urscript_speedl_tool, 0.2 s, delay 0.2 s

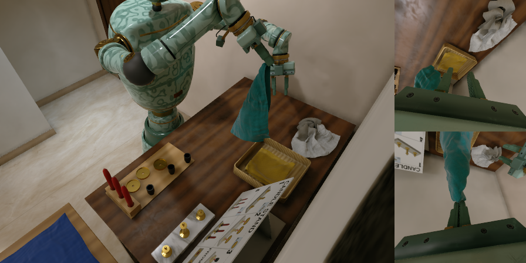R 204 384 658, 66 71 -22, 21 10 97, 1. L 331 635 834, 10 90 -42, 92 -25 -32, 34. Base. Camera 897, -2 72 69, 100 2 0

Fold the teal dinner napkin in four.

speedl(in_tool([0.056, 0.038, -0.055, -0.23, 0.16, -0.61]), a=5) # right
rq_move(255) # right
speedl(in_tool([0.004, -0.052, -0.004, 0.06, -0.23, 0.12]), a=5) # left
rq_move(175) # left
set_base([0.000, 0.000, 0.00])
